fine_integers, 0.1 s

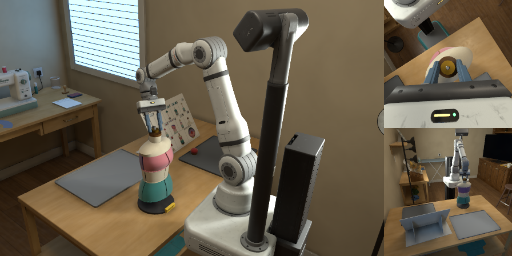R 463 -52 381, -40 26 -88, 54 84 0, 37. Base. Camera -305 964 977, 46 -78 -42, -86 -52 4
46292,-5195,38128,-7536,-25542,-1922,3745,0,0,0

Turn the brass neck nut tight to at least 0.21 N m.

46294,-5194,38075,-5428,-25952,-1425,3745,-11,3,0
